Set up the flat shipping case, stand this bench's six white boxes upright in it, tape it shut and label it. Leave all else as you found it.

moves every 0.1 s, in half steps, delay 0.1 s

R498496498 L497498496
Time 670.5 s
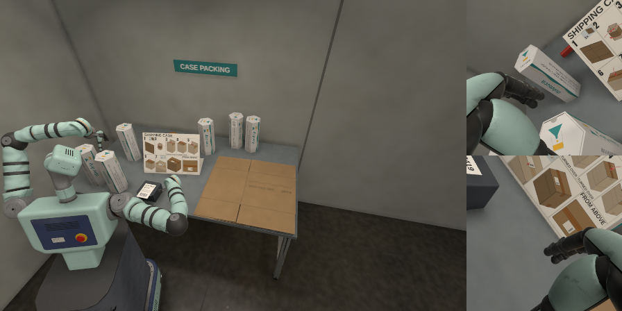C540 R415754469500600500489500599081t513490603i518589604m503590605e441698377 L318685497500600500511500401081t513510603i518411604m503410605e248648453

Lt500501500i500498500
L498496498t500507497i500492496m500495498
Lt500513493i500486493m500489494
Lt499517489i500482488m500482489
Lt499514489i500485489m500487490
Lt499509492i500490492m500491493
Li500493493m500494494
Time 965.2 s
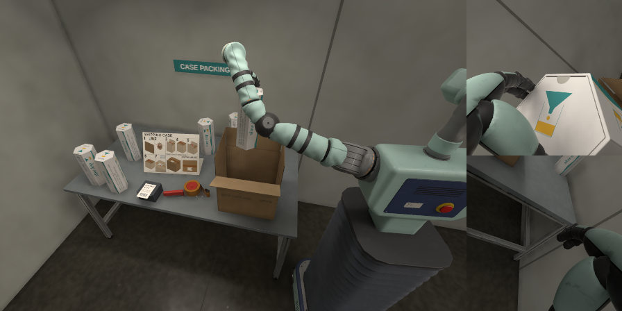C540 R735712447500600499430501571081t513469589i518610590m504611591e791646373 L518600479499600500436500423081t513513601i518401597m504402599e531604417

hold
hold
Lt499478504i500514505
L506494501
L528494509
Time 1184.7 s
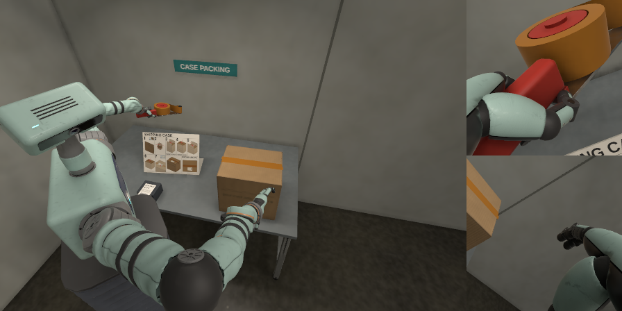C540 R520660364537591521545463581081t513469589i518610589m503610591e468586279 L362688575524597509513507401000t546456586i517464573m504471567e315630487

Lt475476480 B447550461
Lt474474478 B447550460
Lt474476480 B447550460
Lt475475480 B446550460
Lt475475479 B447550460
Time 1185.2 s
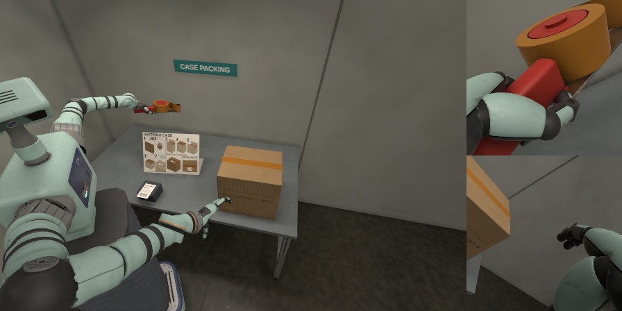C540 R478660356540590515557463574081t513469589i518610589m503610591e414586279 L354688588525597506498507400000t546456586i517464573m504471567e296630508

Lt474474478 B448549461
Lt475475479 B448549461
Lt475476480 B448548462
Lt474474478 B449547463
Lt474476480 B451545463
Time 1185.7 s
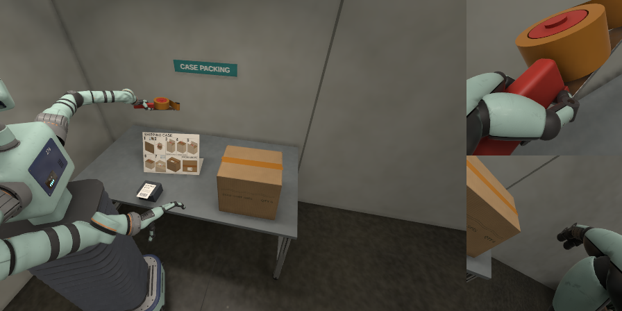C540 R437660353542590508567463564081t513469589i518610589m503610591e363586287 L350688602526597502483506402000t546456586i517464573m504471567e280630531

Lt475475479 B453544464
B455542466
Lt474474478 B457540468
Lt475475479 B459538470
Lt475476480 B461536471
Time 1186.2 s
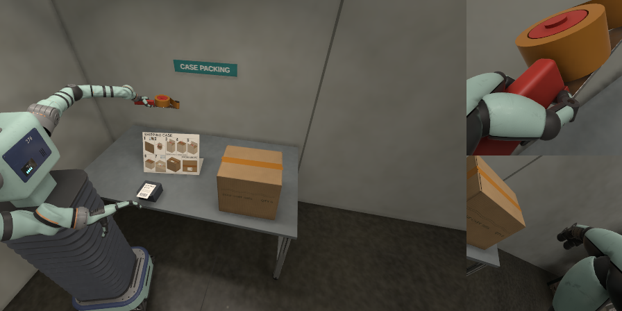C540 R401660356543590503575463555081t513469589i518610589m503610591e320587299 L348688614526597498470506405000t546456586i517464573m504471567e269629553

Lt474474478 B464533473
Lt475476480 B466531476
Lt475475479i498499469 B469528478
Lt475474478 B472525479
Lt474474478 B476522482
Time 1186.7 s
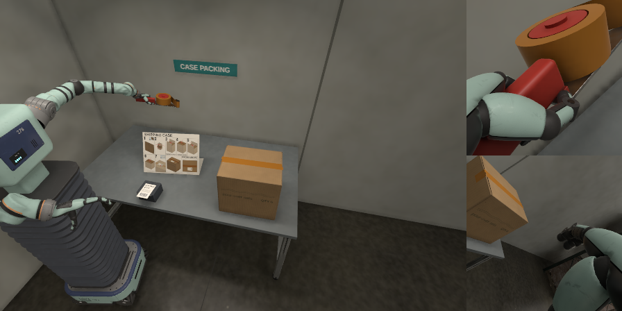C540 R375660361543590499580463547081t513469589i518610589m503610591e290587312 L347688623526597496461506408000t546456586i517464573m504471567e263629569

Lt475475479 B479519484
B482516487
Lt474474478 B485513490
Lt475476480 B489510492
Lt475475479 B493506494
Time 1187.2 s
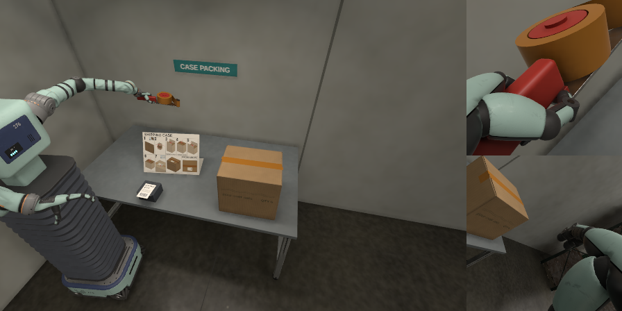C540 R362660365543590496582463543081t513469589i518610589m503610591e275587319 L347688628525597494456506410000t546456586i517464573m504471567e261629578

Lt475474478 B497503497
Lt474474478
Lt475475479
Lt475476479
Lt474474478
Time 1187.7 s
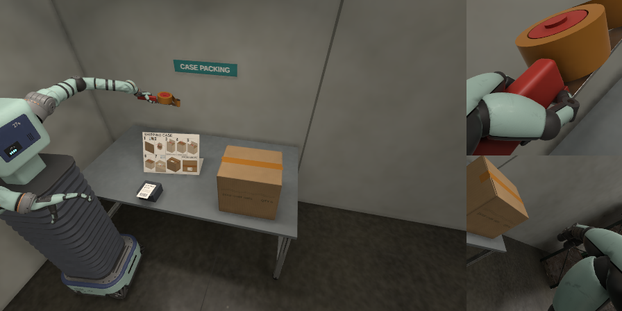C540 R361660365542590496583463542081t513469589i518610589m503610591e274587320 L348688628525597494455507411000t546456586i517464573m504471567e261629578

Lt475476480
Lt475475479
Lt475474478
Lt474474478
Lt475475479
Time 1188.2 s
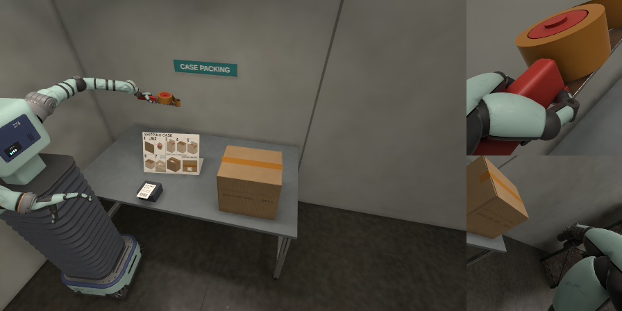C540 R360660365542590496583463542081t513469589i518610589m503610591e274586320 L348688629525597494455506411000t546456586i517464573m504471567e261629578

L497494496500500500500
Lt474474477 B499499503
L498494498t475476480 B498497510
Lt475475479 B497496514
Lt475474478 B498498509
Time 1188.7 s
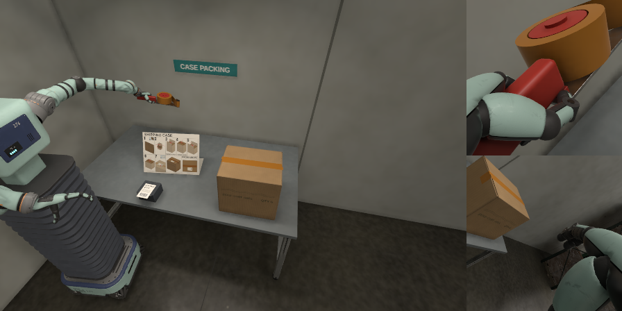C540 R362660367542591497582463544081t513469589i518610589m503610591e276586320 L344689630524597494457505410000t546456586i517464573m504471567e257629578

hold
Lt475475478
Lt475476479
Lt474474477
Lt475476479
